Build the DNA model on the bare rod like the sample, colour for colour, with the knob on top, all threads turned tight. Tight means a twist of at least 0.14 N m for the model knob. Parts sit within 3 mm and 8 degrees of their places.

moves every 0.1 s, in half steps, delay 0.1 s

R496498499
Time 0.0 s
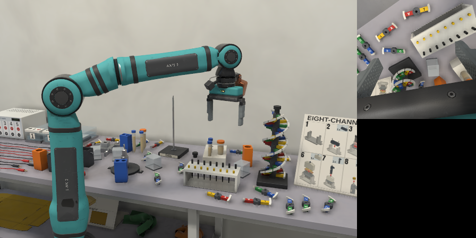C515 R538575526500600500420500560110

R499490504501504498500
R501476513501510498500
R505450528504522495500
R507424543505536491500
R510396561508552488500
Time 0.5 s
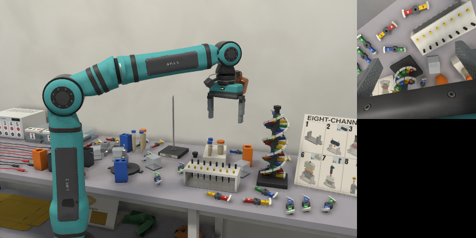C515 R539571529502600501425501567110

R513374574508562486500
R516370579510566486500
R513376574510562486500
R508398560509550488500
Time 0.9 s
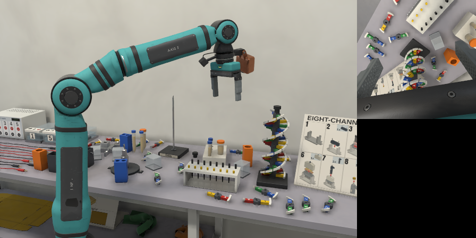C515 R542553540510600503450502587110

R505424543507536489500
R501454525506522493500
R499478512
hold
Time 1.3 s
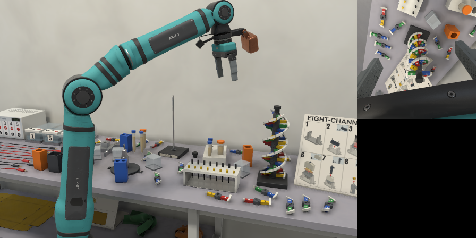C515 R544538549517599504474500597110

R496498501500500500500
hold
hold
hold
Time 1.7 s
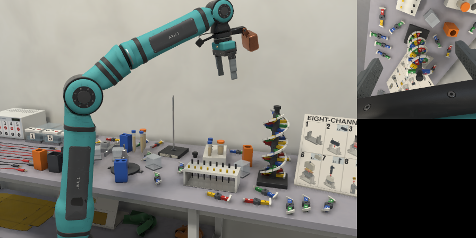C515 R543537549517598505475500597110

hold
hold
R494494498
hold
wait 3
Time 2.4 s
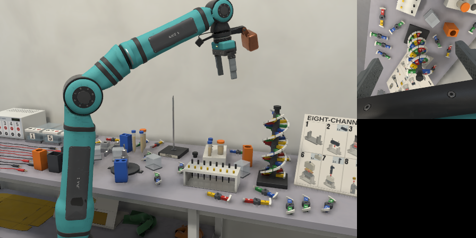C515 R543537549517598505475500597110

B499496500
B494485500
B488469500
B483456500
B481448500
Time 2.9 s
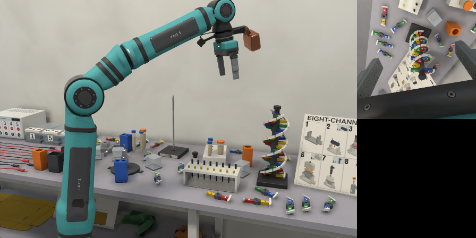C515 R546537545517598504475500597110

B481449500
B483456501
B488470500
B495485500
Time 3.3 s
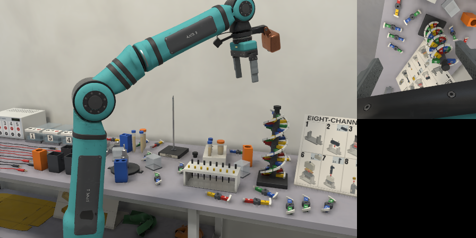C515 R559537525517598505475500597110

R493496504
hold
hold
hold
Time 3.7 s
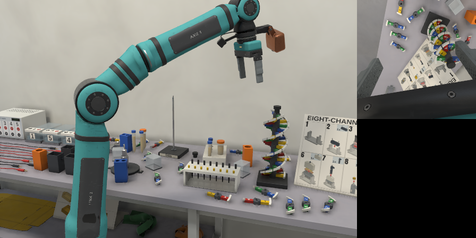C515 R559537524517598504475500597110

hold
hold
hold
R489500511
R480502528501502502500
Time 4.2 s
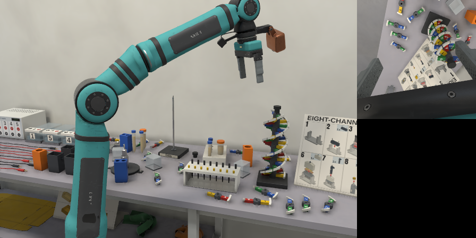C515 R560537524517598505475500597110

R462506556503502505500
R447512581504504507500
R429516607506506510500
R417520622508506510500
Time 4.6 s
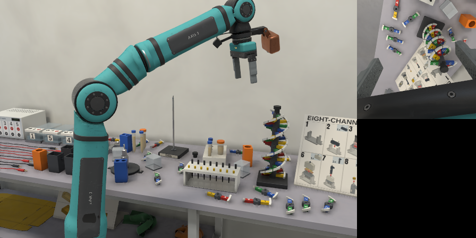C515 R553539534514599506477498597110

R412522632508506510500
R412524633509506511500
R411522635508506510500
R409524635508506510500
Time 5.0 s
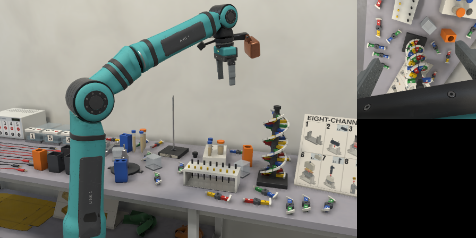C515 R539543557508599509481492598110

R409524635508506508500
R410526633508506508500
R412526632509506506500
R414530632509506506500
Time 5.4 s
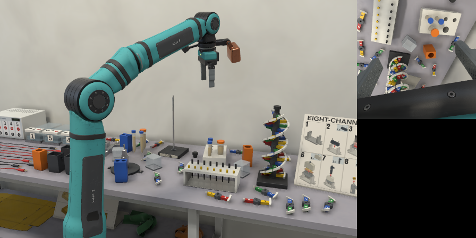C515 R526547577504599512485488598110

R414532632507506506500
R414534632507506504500
R416536633505508504500
R417538631506508502500
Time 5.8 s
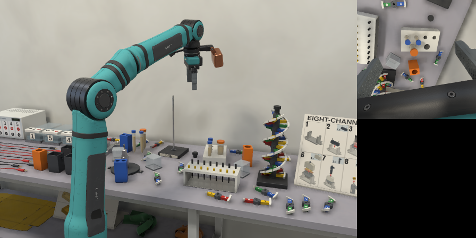C515 R509554604502599516489484598110

R419544629504508501500
R420550627502508501500
R423558624500508500500
R428568621499510498500
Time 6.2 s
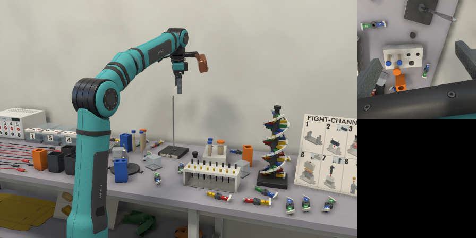C515 R495562626502599517494483598110

R433578615495512496500
R439588608493512496500
R448602598492514500500
R459612588492518500500
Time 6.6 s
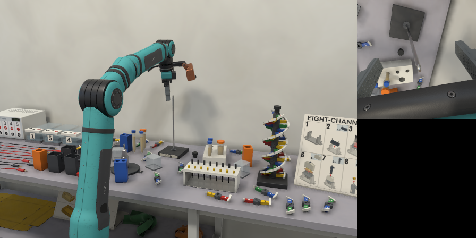C515 R484576647506599513501487599110

R469624575493522504500
R476632566494526509500
R478640556496532515500
R478640550499538520500
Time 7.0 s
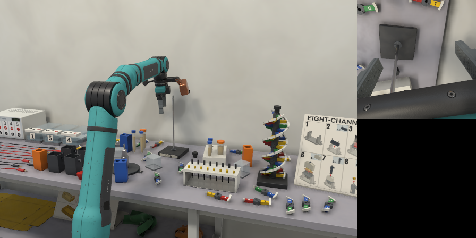C515 R478599661504600508515492599110

R472634548501542525500
R469620545505544528500
R466598542505542528500
R466574534505536526500
